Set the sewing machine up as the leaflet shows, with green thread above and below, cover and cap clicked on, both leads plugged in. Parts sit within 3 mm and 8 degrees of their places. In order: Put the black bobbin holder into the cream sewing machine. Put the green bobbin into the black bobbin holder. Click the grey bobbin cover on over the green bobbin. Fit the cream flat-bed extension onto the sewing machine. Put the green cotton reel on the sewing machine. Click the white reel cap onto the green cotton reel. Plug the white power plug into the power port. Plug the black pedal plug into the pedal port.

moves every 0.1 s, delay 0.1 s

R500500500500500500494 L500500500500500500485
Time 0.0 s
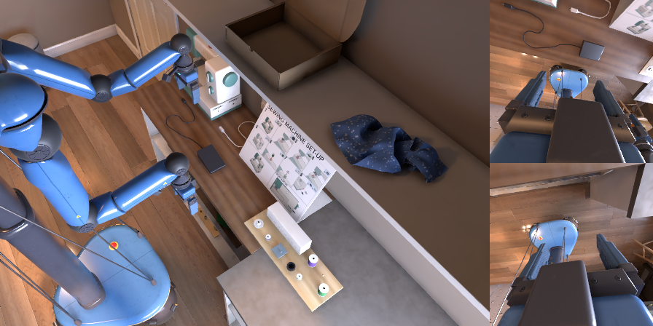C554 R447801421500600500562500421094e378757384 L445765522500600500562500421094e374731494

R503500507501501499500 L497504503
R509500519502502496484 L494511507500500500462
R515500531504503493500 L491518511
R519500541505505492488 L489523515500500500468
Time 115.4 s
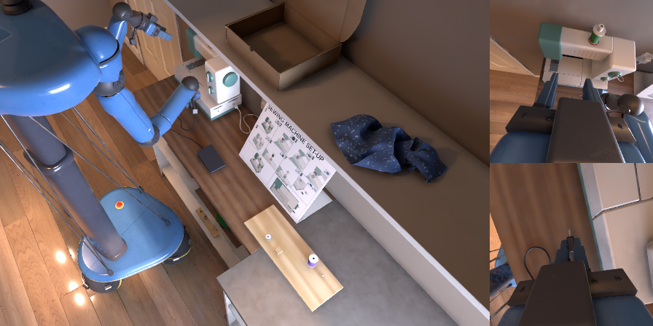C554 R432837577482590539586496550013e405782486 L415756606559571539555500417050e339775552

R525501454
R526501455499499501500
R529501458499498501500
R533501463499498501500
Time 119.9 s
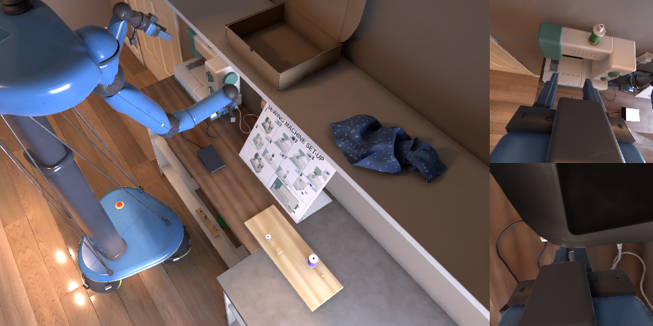C554 R470837566477591535583500556022e424776492 L415756606559571539555500417050e339775552

hold
hold
hold
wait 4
R503489493
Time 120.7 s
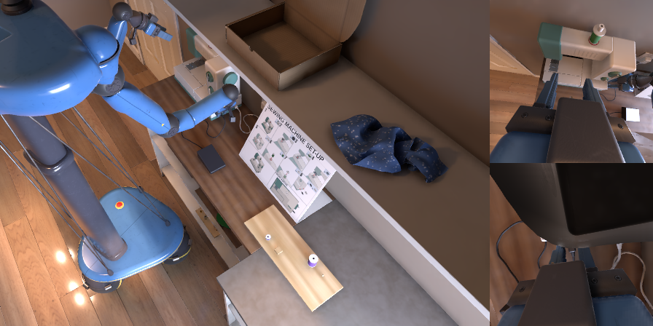C554 R470837566476591535583500556027e424776492 L415756606559571539556500417050e339775552

R506479486
R507476479
R504477473500500500511
R494480467
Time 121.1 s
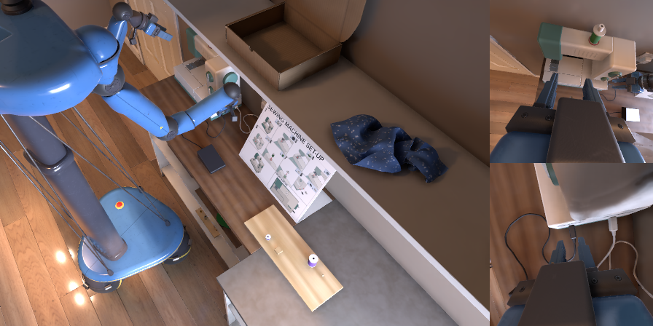C554 R472828559477591535583500556027e423777489 L415756606559571539555500417050e339775552

R483483464500500500526
R473487464
R468490466500499501519
R471492472
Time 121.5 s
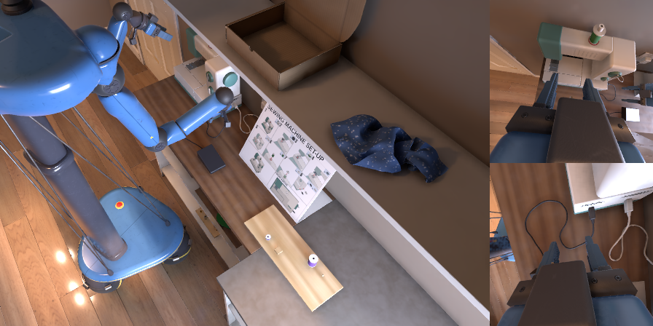C554 R466822545477591536583499555053e414782480 L415756606559571539555500417050e339775552

R479494480
R489498490
R497500497
hold
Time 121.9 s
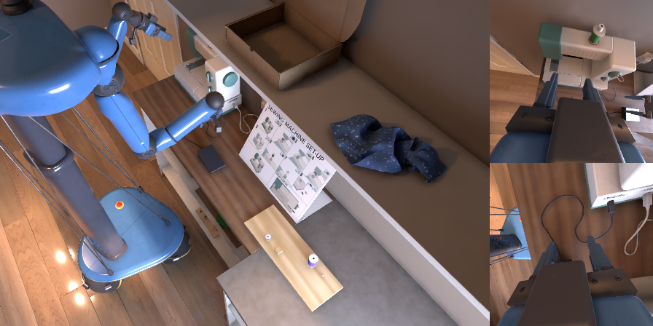C554 R456819536476590536583500556060e405784473 L415756606559571539556500417050e339775552

hold
hold
hold
hold
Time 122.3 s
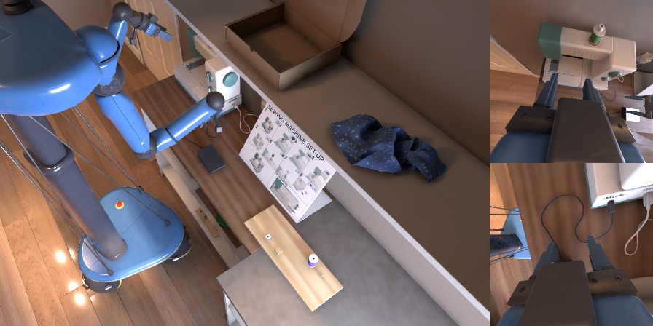C554 R457819536476590535583500556060e405784473 L415756606559571539556500417050e339775552

hold
hold
hold
hold
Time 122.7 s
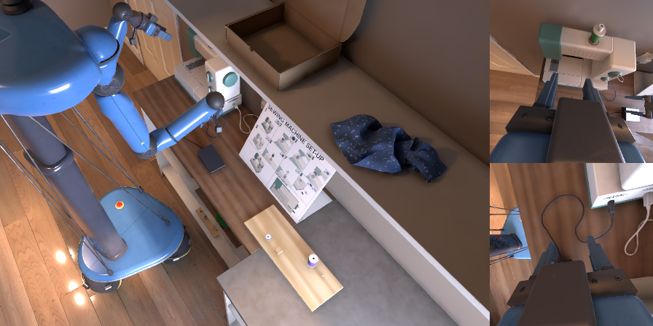C554 R457819536476590535583500556060e405784473 L415756606559571539556500417050e339775552

hold
hold
hold
hold
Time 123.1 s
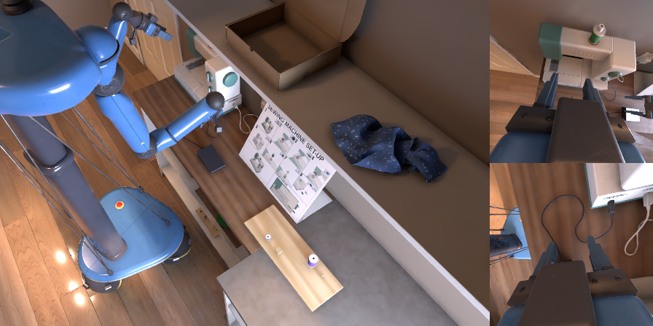C554 R457819536476590535583500556060e405784473 L415756606559571539556500417050e339775552

done
